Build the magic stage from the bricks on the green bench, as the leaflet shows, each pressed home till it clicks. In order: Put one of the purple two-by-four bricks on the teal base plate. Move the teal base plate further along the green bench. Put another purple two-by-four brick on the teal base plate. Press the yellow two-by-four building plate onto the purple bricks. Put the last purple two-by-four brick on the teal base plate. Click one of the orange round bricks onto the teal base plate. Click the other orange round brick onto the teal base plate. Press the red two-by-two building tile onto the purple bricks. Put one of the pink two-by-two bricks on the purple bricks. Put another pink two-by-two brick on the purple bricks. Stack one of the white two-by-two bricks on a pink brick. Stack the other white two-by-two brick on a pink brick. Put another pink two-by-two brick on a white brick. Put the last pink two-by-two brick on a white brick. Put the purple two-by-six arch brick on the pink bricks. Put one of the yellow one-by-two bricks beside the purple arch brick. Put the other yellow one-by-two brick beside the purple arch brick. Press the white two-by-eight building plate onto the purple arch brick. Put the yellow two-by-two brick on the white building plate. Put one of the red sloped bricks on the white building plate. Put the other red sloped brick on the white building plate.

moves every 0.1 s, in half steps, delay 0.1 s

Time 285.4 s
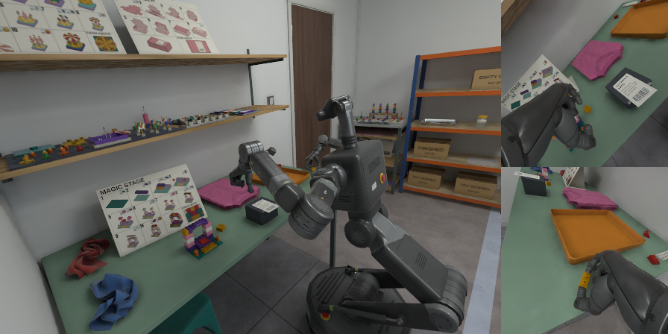C519 R593652637503592461400500492015t518525607i517567608m506544566r490540559l479541554e678623619 L485603478500600501551501414028t516483606i516423607m506456574r490460566l479461560e530589395

R484464541498538500500m500501498l500501498 L555442568e374534582
R484470537498534502500 L549448560500502498500
R484474535500532502500m500501498r499501499l500501499 L547450556500502498500e356540645
R486472537500534500500 L549448560e381506654
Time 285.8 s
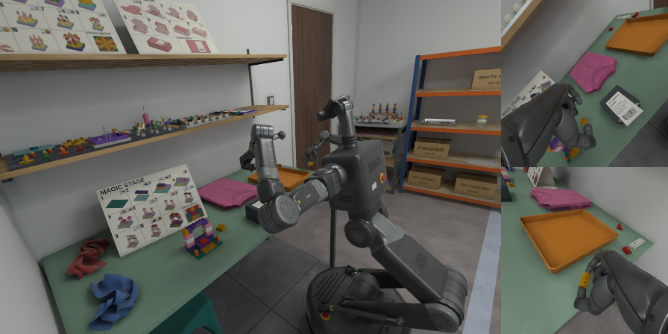C519 R589645644493592461402500517016t518525607i517567608m506544564r490541557l478541552e679621620 L496592491500600500549501413028t516483606i516423607m506456574r490460566l479461560e507595411

R484468541500538500500 L555440568500504500500e414462644
R484466543500540500500 L561436571e449426614
R484466541500540500500e492496504 L563436569498504500500e476410589
R487472533500534500500e494488506 L561438567e493404572
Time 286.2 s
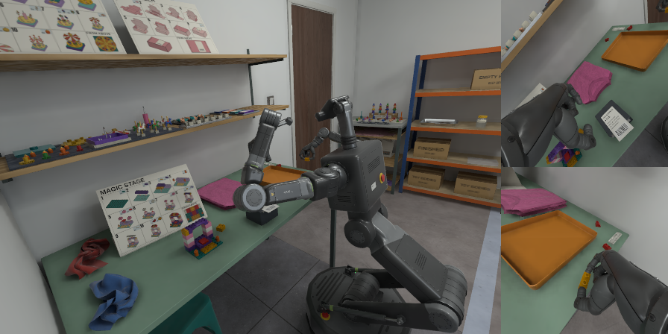C519 R585639653484592464409500542016t518525607i517567608m506545562r490542556l478542551e678619621 L506581504500600501548501412028t516483606i516423607m506456574r490460566l479461560e488590438

R489476525502526500500e494490504 L559440567500504500500e509406560
R493484514502516500500 L557440567e518404549
L555440566502504500500e528406541
L546450554e529422531
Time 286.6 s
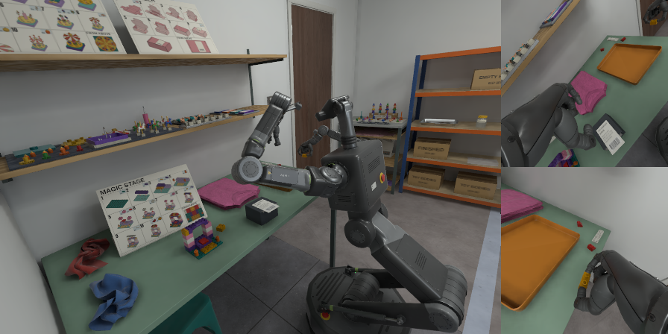C519 R583635658477592468419500558016t518525607i517567608m506545562r490542556l478542551e676618622 L518569518500600499546500411028t516483606i516423607m506456574r490460566l479461560e489571452

L538462540e527440523
L525472527e521460513
L517480517e516472509
L508488510e508486504
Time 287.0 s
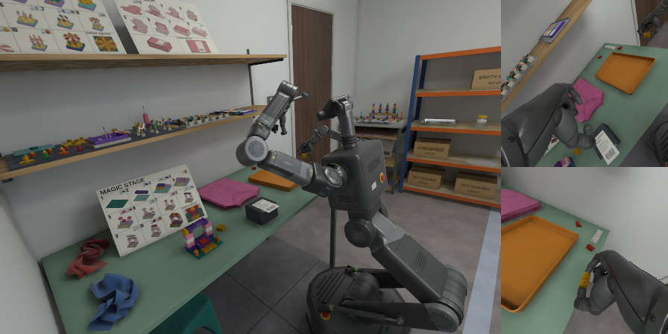C519 R583635659477592468419500559016t518525607i517567608m506545562r490542556l478542551e676618622 L526561528500600500545500411028t516483606i516423607m506456574r490460566l479461560e495557457

L504494502
hold
L500498496500502500500
hold
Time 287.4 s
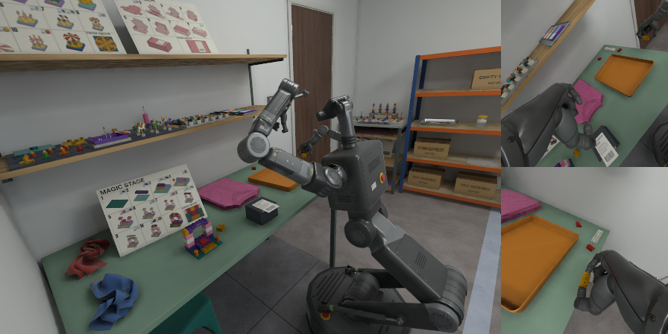C519 R583635659477592468419500558016t518525607i517567608m506545562r490542556l478542551e676618622 L528559529500600500545500411028t516483606i516423607m506456574r490460566l479461560e496555458

hold
hold
hold
R502496494 L500500494
L500500492
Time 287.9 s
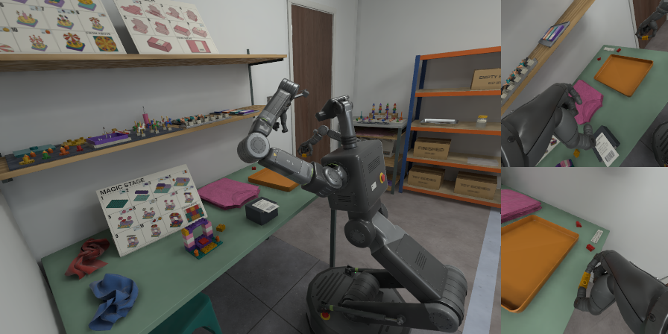C519 R583635659477592468419500558016t518525607i517567608m506545562r490542556l478542551e676618622 L528559529500600500544500410028t516483606i516423607m506456574r490460566l479461560e496555458

hold
hold
hold
B500502501
B498508506
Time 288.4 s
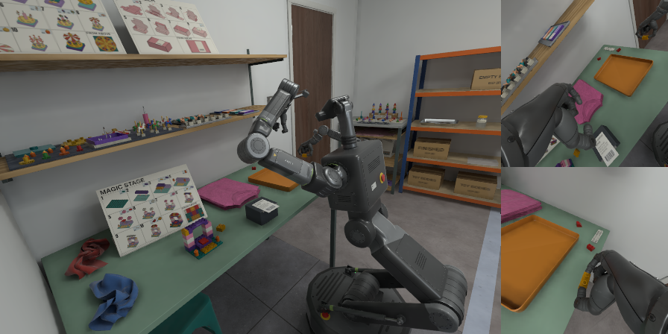C519 R583635658477592468419500558016t518525607i517567608m506545562r490542556l478542551e677617622 L528560529500600500544500410028t516483606i516423607m506456574r490460566l479461560e496556457

R498496496 B496517513
L498498490 B493527521
B491537528
Rt499510496r500501499 B489545534
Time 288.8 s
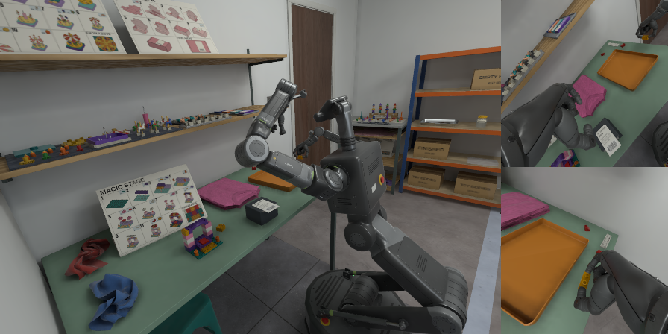C519 R571635649478592467416500555016t518525607i517567608m506545562r490542556l478542551e668617618 L522560517500600499548500412028t516483606i516423607m506456574r490460566l479461560e494556446

B487551539
B485557544
B484561547
B482564549
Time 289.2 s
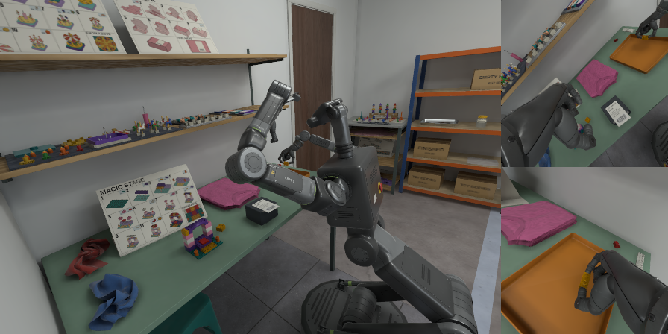C519 R541635621483592464410500544016t517525607i517567608m506545562r490543556l478542551e644617604 L509560484500600500559500419028t516483606i516423607m506456574r490460566l479461560e490556413

B482566550
B482566551
B483565551
B484561547
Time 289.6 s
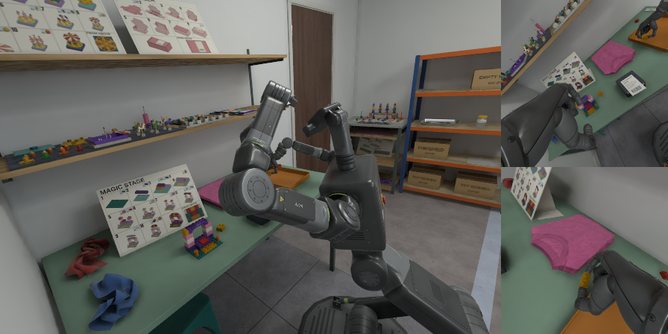C519 R510635582489592462404500530016t517525607i517567608m506545562r490543556l478542551e614617580 L499560441500600500570500429028t516483606i516423607m506456574r490460566l479461560e491555369

B485557543
B486552540
B488544534
B491537528
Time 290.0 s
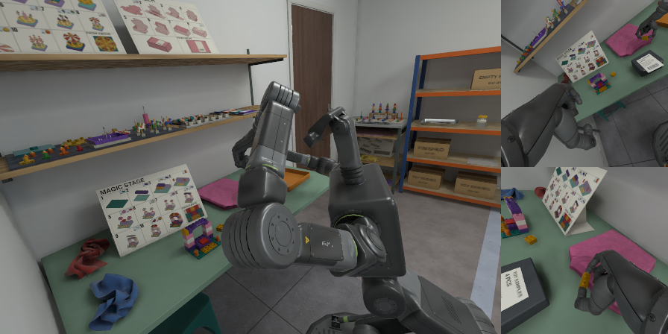C519 R489634545494592461401500517016t517525607i517567608m506545562r490543556l478542551e591617557 L496560405500600500579500438028t516483606i516423607m506456574r490460566l479461560e498555331

B493529522
B496519515
B498509507
hold
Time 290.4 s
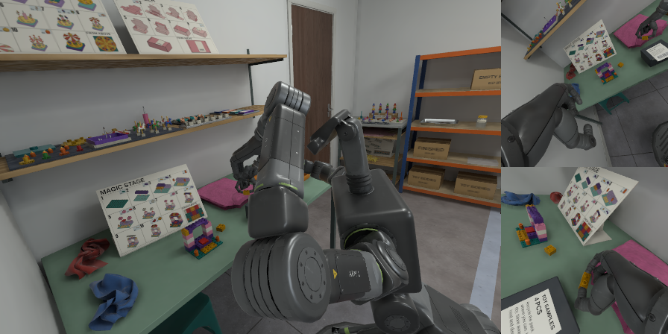C519 R481634528496592461401500511016t517525607i517567608m506545562r490543556l478542551e580618543 L496560388500600500582500443028t516483606i516423607m506456574r490460566l479461560e503555311

B500500500
B500501501
B499503502
B499504503
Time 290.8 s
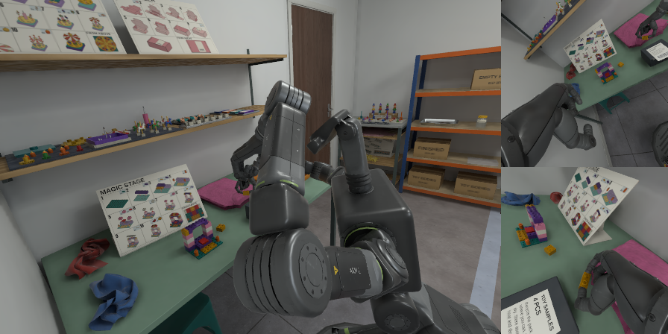C519 R480635528496592461401500511016t517525607i517567608m506545562r490543556l478542551e580618542 L496560389500600500582500443028t516483606i516423607m506456574r490460566l479461560e503555310

B499505504
B499506504
B499506505
B498506505
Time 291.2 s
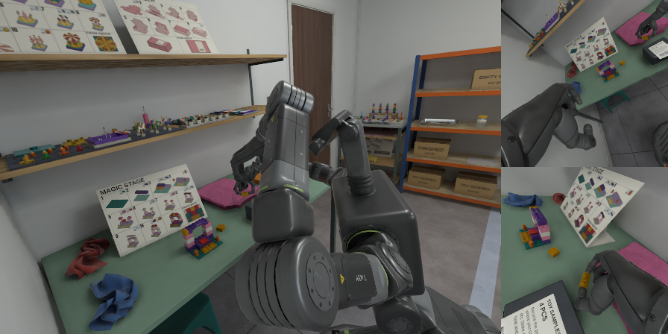C519 R479635524496592461400500510016t517525607i517567608m506545562r490543556l478542551e578617540 L496560385500600500583500444028t516483606i516423607m506456574r490460566l479461560e504555307

B498507506
B498508506
B498509507
B498510507
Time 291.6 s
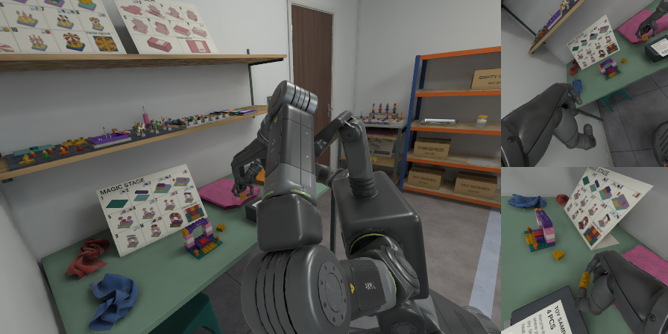C519 R477635519497592461400500508016t517525607i517567608m506545562r490543556l478542551e576617537 L496559380500600500584500446028t516483606i516423607m506456574r490460566l479461560e506555303

B498510507
B498510507
B498510508
B497510508
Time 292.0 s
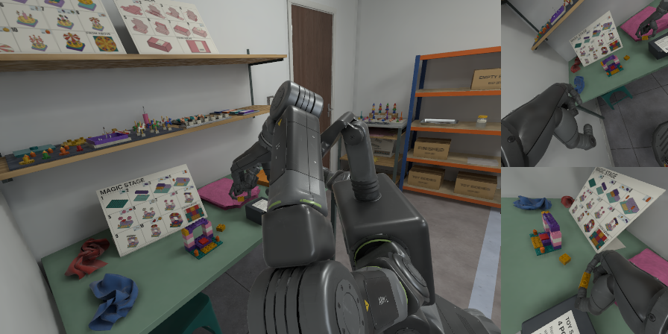C519 R474635512498592461400500506016t517525607i517567608m506545562r490543556l478542551e573618532 L497560373500600500585500448028t516483606i516423607m506456574r490460566l479461560e508555296

B497510508
B498511508
B498511508
B498511508
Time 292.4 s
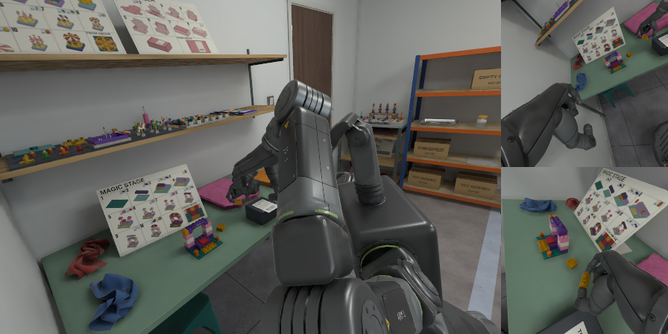C519 R472635505499592461400500503016t517525607i517567608m506545562r490543556l478542551e570617527 L498559366500600500587500450028t516483606i516423607m506456574r490460566l479461560e511555290

B498510508
B498510508
B497509507
B497509506
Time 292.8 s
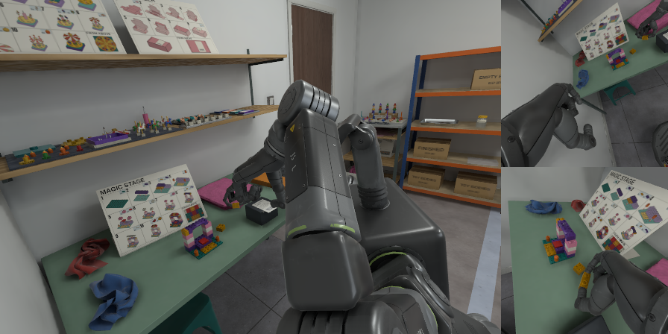C519 R469635497500592461400500501016t517525607i517567608m506545562r490543556l478542551e567618522 L498560360500600500588500452028t516483606i516423607m506456574r490460566l479461560e513555284

B498508506
B499508506
B499507506
B498506505
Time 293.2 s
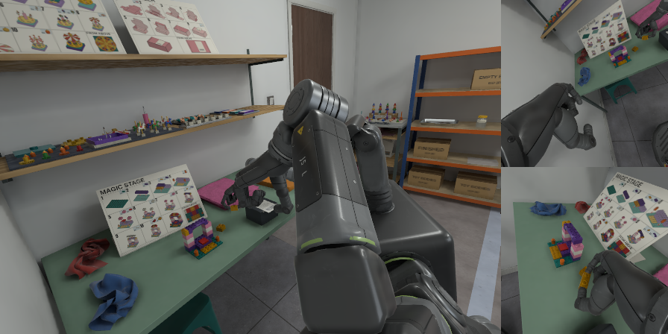C519 R467635491500592461400500499016t517525607i517567608m506545562r490543556l478542551e564618518 L499559354500600500589500454028t516483606i516423607m506456574r490460566l479461560e515555278

B498506504
B499505504
B499504503
B499503502
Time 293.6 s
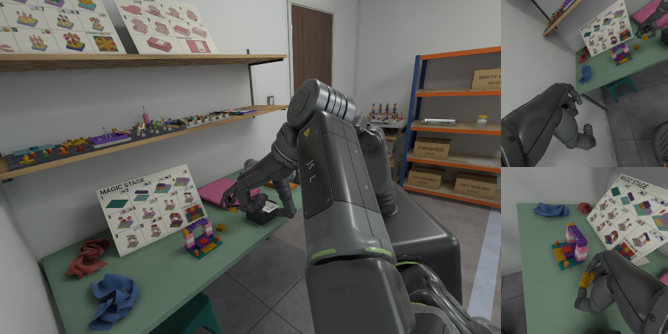C519 R466634487501592461400500498016t517525607i517567608m506545562r490543556l478542551e563617515 L500559351500600500589500455028t516483606i516423607m506456574r490460566l479461560e517555275

B500502502
hold
hold
hold
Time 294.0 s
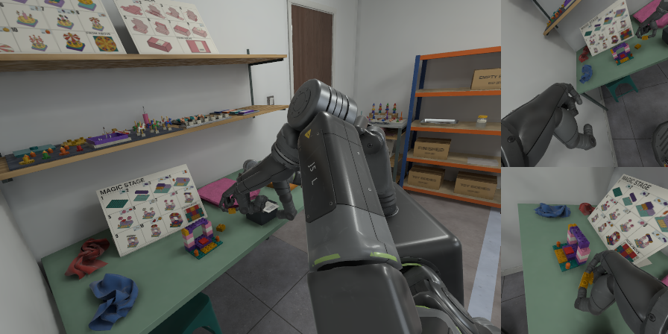C519 R465635486501592461400500497016t517525607i517567608m506545562r490543556l478542551e562618514 L500560350500600500589500455028t516483606i516423607m506456574r490460566l479461560e518555273

hold
hold
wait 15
R500496498500502500500
R486492495500514500500
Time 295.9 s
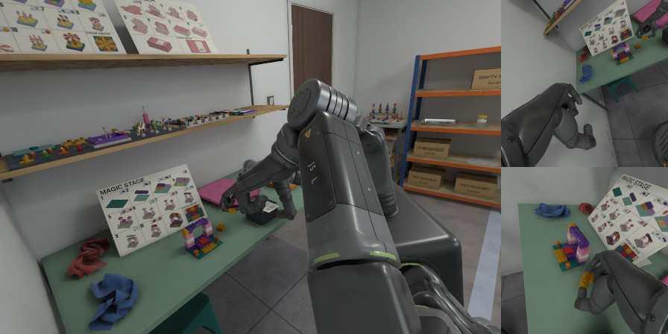C519 R466635486501592461400500498016t517525607i517567608m506545562r490543556l478542551e562618514 L500560350500600500589500455028t516483606i516423607m506456574r490460566l479461560e518555274

R470490491500526500500
R461488488500532500500
R459488488500536500500
R459486488502536500500
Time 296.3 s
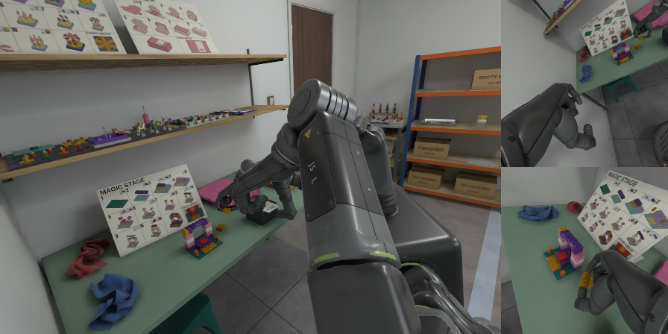C519 R459633485495592461401501515016t517525607i517567608m506545562r490543556l478542551e558619513 L500560350500600500589500455028t516483606i516423607m506456574r490460566l479461560e518555274

R457486488502536502500
R457486486500536502500
R457486488500538500500
R457488488500538500500
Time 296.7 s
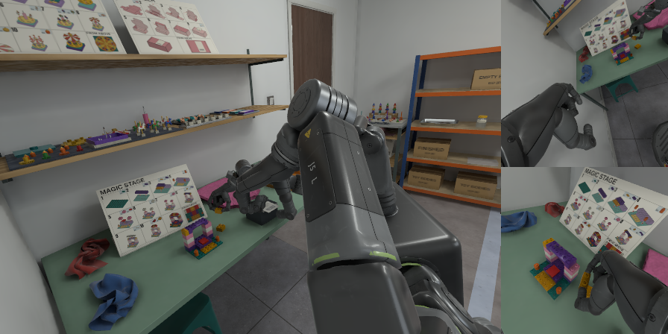C519 R450631483485592463408500539016t517525607i517567608m506545562r490543556l478542551e550620510 L500560350500600500589500455028t516483606i516423607m506456574r490460566l479461560e518555274

R457490488502538502500
R461500488502536502500
R467510489500534500500
R480520491500524500500
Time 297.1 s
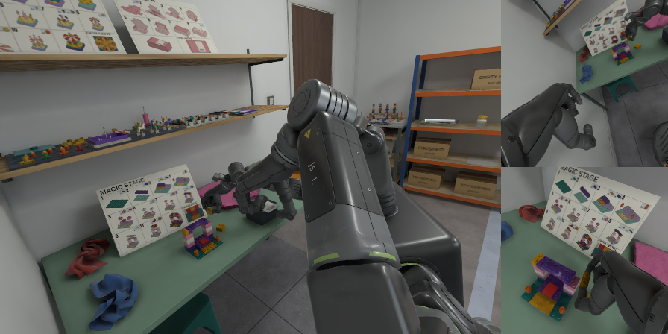C519 R441631481476592469421500561016t517525607i517567608m506545562r490543556l478542551e541622505 L500560350500600500589500455028t516483606i516423607m506456574r490460566l479461560e518555274

R494522494500514500500
R502514498
hold
R502498500
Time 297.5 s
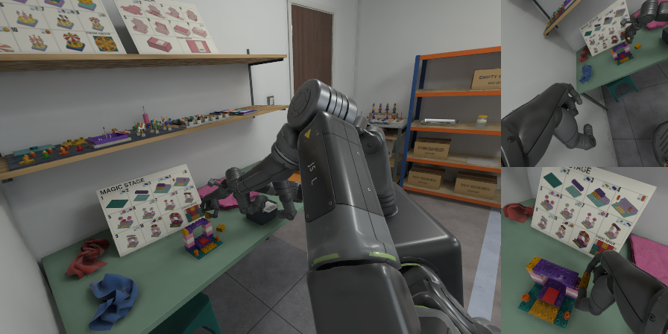C519 R439634481473592471427500568016t517525607i517567608m506545562r490543556l478542551e538624503 L500560350500600500589500455028t516483606i516423607m506456574r490460566l479461560e518555274

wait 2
R498498496
R496498492
R494498490500502500500
R496498490
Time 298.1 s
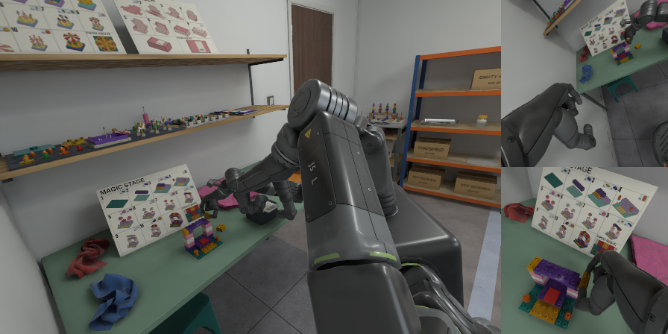C519 R438635480473592471427500568016t517525607i517567608m506545562r490543556l478542551e537624503 L500560350500600500589500455028t516483606i516423607m506456574r490460566l479461560e518555274

R498498494
R500500496
R500508498
R502514498
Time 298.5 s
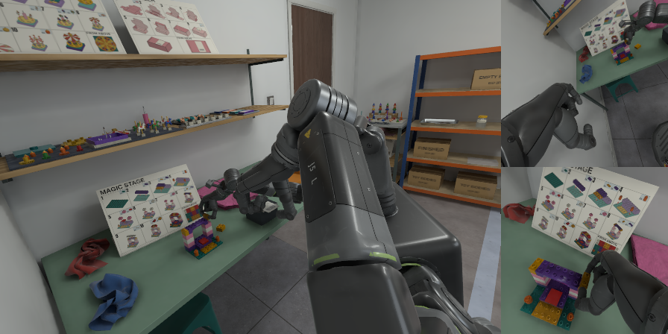C519 R438635479473592471428500569016t517525607i517567608m506545562r490543556l478542551e536624502 L500560350500600500589500455028t516483606i516423607m506456574r490460566l479461560e518555273

R502514498
R502508498
R502506498
R502510498
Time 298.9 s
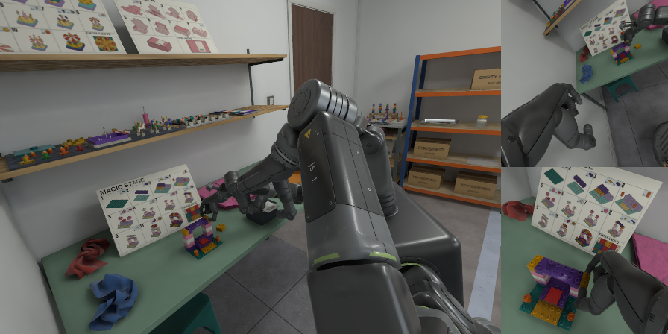C519 R438638479473592471428500569016t517525607i517567608m506545562r490543556l478542551e537626502 L500559350500600500589500455028t516483606i516423607m506456574r490460566l479461560e518555274

R502512500
R502514500500500500500
hold
hold
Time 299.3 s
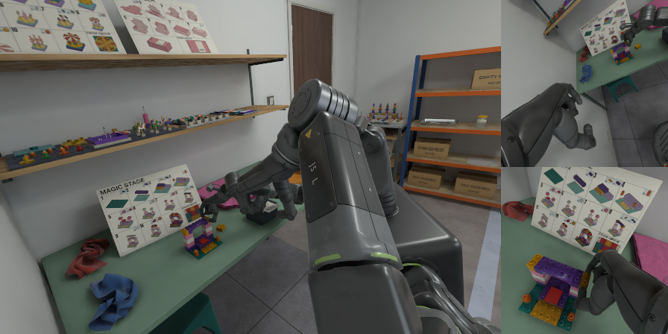C519 R438639479472592471428500569016t517525606i517567608m506545562r490543556l478542551e537626502 L500560350500600500589500455028t516483606i516423607m506456574r490460566l479461560e518555274

R500504498
R502500498
hold
hold
hold
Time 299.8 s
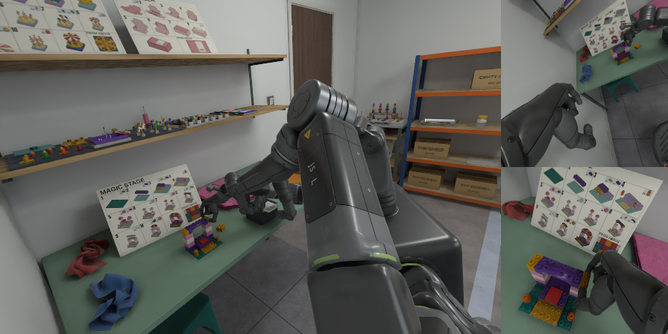C519 R438639479473592471428500569016t517525606i517567608m506545562r490543556l478542551e537626502 L500560350500600500589500455028t516483606i516423607m506456574r490460566l479461560e518556274

R502498498t500508497i501491497
Rt500503499i500497499
Rt500499500i500501500
R502494500t500498500
R502478502500502500500t500497500i500502500
R508460510500506500500t500497500i500502500
R526462533502516498500t499494501i499506500m500499502r500499501l500499501e511476516
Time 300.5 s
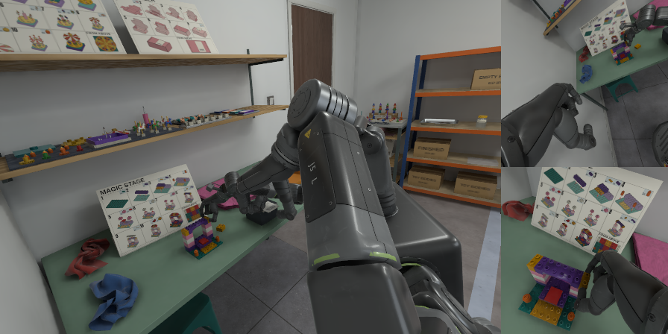C519 R438638479473592471428500569019t517523607i517569608m506545562r490543556l478542551e537626502 L500560350500600500589500455028t516483606i516423607m506456574r490460566l479461560e518555274

R545478560502524494500t499495500i499507500m500499506r500499502l500500503
R558498577502530492500m500499508r500498506l501498505
R562508581500532492500m500499507r500499504l500499503
R562514583502534492500m500500506l501498504
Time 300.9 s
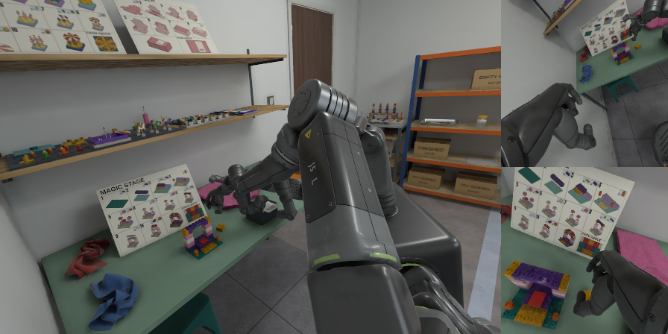C519 R445633489472593476439502579027t516518607i516576608m506544568r490541559l478541554e542622506 L500559350500600500589500455028t516483606i516423607m506456574r490460566l479461560e518555274

R560514581502534492500r500500502
R560512581504534492500l501499503
R560512581504532492500r500500502
R560512581504532492500r500500502
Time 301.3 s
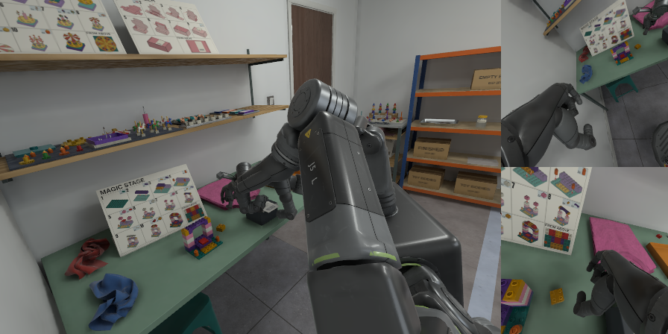C519 R457636506472595484459504591028t516517607i516577608m506543574r490541562l479539558e552619511 L500559350500600500589500455028t516483606i516423607m506456574r490460566l479461560e518555274

R560514581504534492500r500500502l500500501e545476516
R558512579506534492500r500500502
R557512575506532492500r500500502
R549510564506526494500
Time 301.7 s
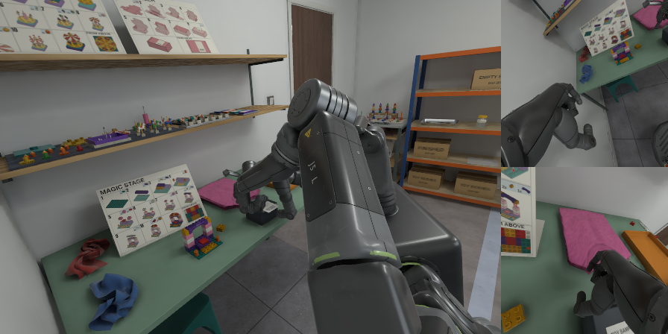C519 R469639523474596492481503598028t516517607i516577608m506544574r490540565l479539559e561615514 L500559350500600500589500455028t516483606i516423607m506456574r490460566l479461560e518555273

R538506550504520496500
R528504535504514496500
R519500523502510496500
R511500512502506498500
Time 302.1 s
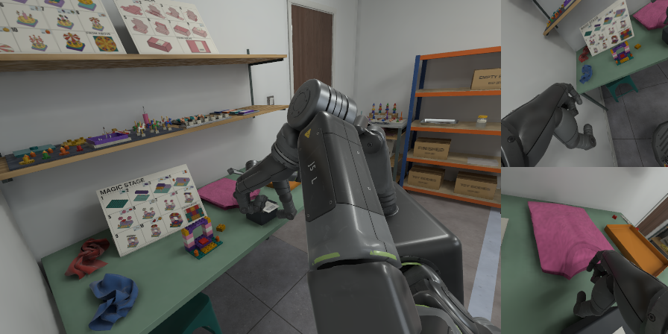C519 R477642535477597499496501600028t516517607i516577608m506544574r490540566l479539560e566613515 L500560350500600500589500455028t516483606i516423607m506456574r490460566l479461560e518555273

hold
hold
hold
B500498500
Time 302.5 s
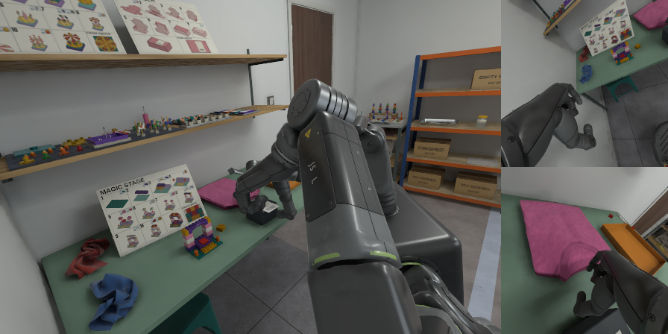C519 R478642536478597500499500600028t516517607i516577608m506544574r490540566l479539560e567612515 L500560350500600500589500455028t516483606i516423607m506456574r490460566l479461560e518555273

B500493500
B501485501
B501477501
B501470501
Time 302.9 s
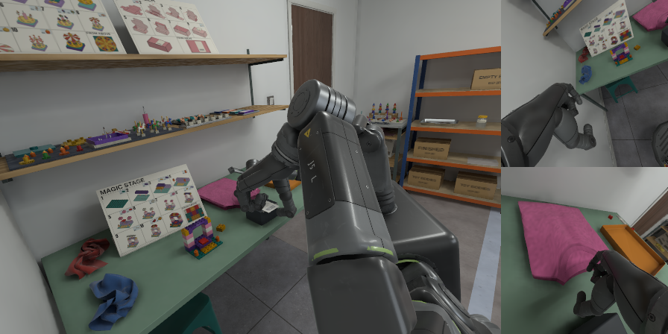C519 R478641540478597500499499600028t516517607i516577608m506544574r490540566l479539560e567612519 L500560353500600500589500455028t516483606i516423607m506456574r490460566l479461560e518555276

B501463501
B501456501
B502451502
B502446502
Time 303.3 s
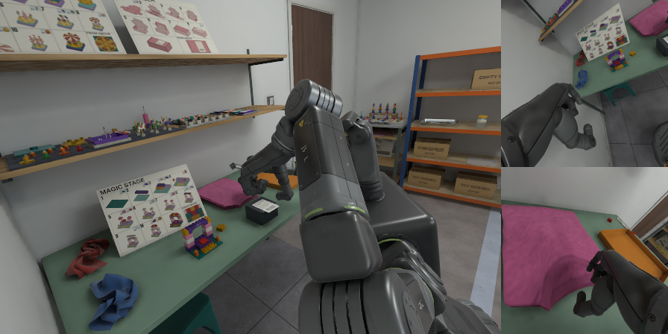C519 R479642557478598500498500600028t516517607i516577608m506544574r490540566l479539560e568612534 L502560370500600500590500456028t516483606i516423607m506456574r490460566l479461560e520555292

B502442502
B502438502
B502436502
B502434502
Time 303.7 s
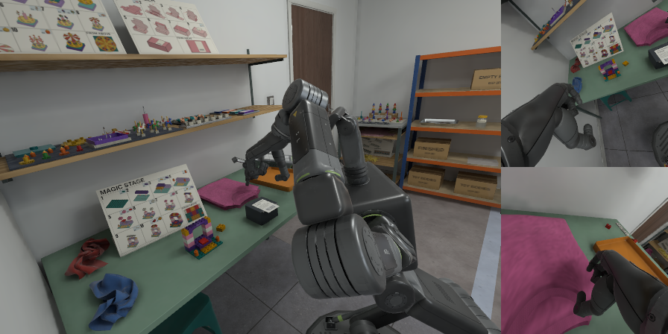C519 R480642582478598500498500600028t516517607i516577608m506544574r490540566l479539560e568612559 L504560396500600500590500456028t516483606i516423607m506456574r490460566l479461560e522555316

B502433502
B503434503
B503435503
B502438502
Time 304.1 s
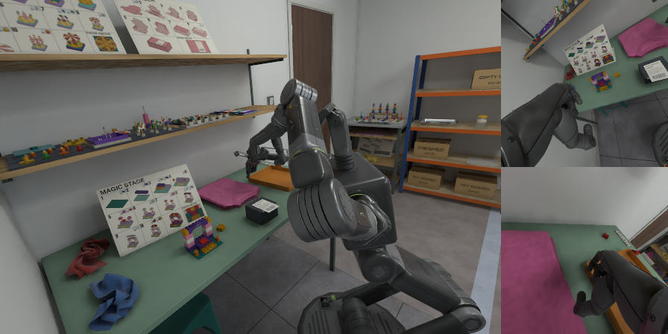C519 R480642610478597499497500600028t516517607i516577608m506544574r490540566l479539560e569612587 L506559424500600500590500457028t516483606i516423607m506456574r490460566l479461560e525555344

B501442501
B502446502
B502452502
B501457502
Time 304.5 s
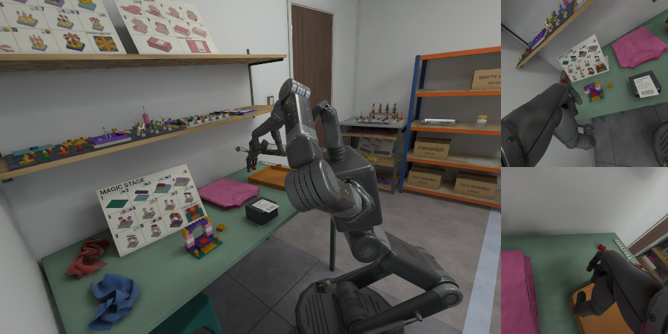C519 R481642634478597499496500600028t516517607i516577608m506544574r490540566l479539560e570612613 L507559448500600500590500457028t516483606i516423607m506456574r490460566l479461560e527556370

B501463501
B501470501
B501477500
B501485501
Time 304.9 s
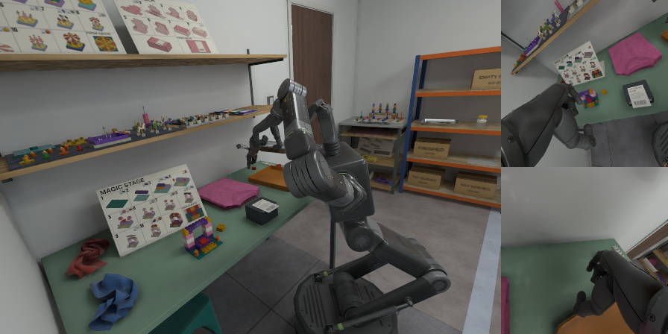C519 R481642649478597499496500600028t516517607i516577608m506544574r490540566l479539560e570612629 L508559463500600500591500458028t516483606i516423607m506456574r490460566l479461560e528556386

B500493500
hold
hold
hold
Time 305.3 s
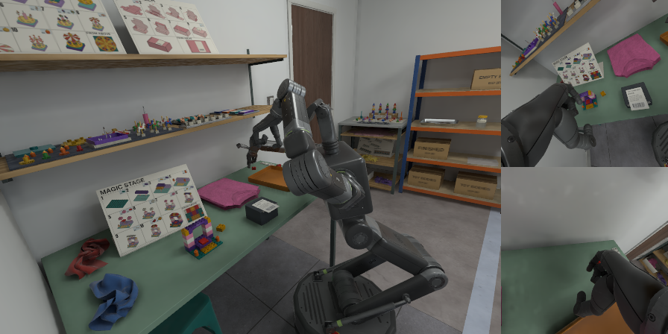C519 R481642651478597499496500600028t516517607i516577608m506544574r490540566l479539560e570612633 L508560465500600500591500458028t516483606i516423607m506456574r490460566l479461560e529556390

hold
hold
hold
hold
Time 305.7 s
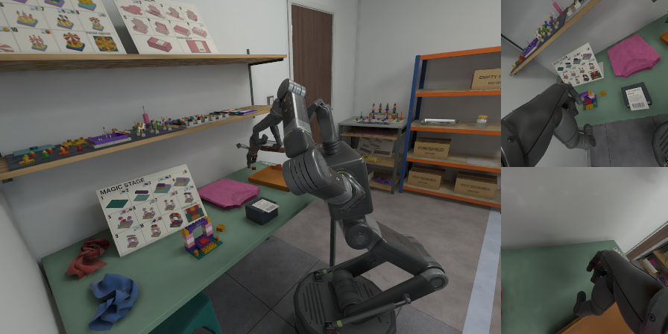C519 R481642652478598499496500600028t516517607i516577608m506544574r490540566l479539560e571612633 L508560466500600500591500458028t516483606i516423607m506456574r490460566l479461560e528555390

R515498515500508500500
R528504539500516500500 L502498498
R543508562500524500500
R554510578500532500500
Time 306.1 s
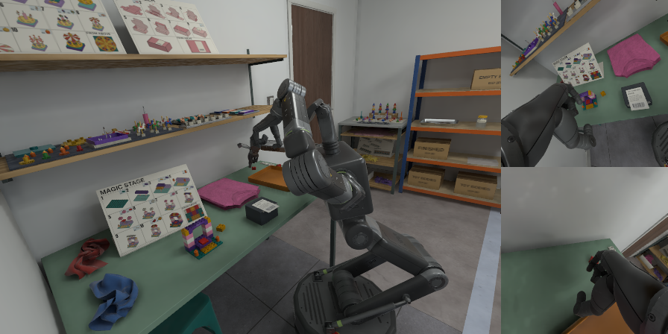C519 R485643657478598501503500600028t516517607i516577608m506544574r490540566l479539560e572612634 L508559466500600500591500458028t516483606i516423607m506456574r490460566l479461560e529555390

R560510587500536500500
R562512591502538500500
R562512591502538500500
R560512591502538500500
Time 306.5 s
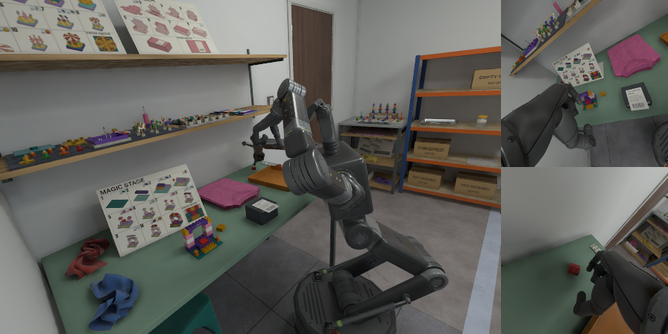C519 R496646675479598506528500596028t516517607i516577608m506544574r490540566l479539560e577608635 L508559466500600500591500458028t516483606i516423607m506456574r490460566l479461560e528555390

R560510591500538500500
R560512591500538500500
R560512589502536500500
R558514585502536500500
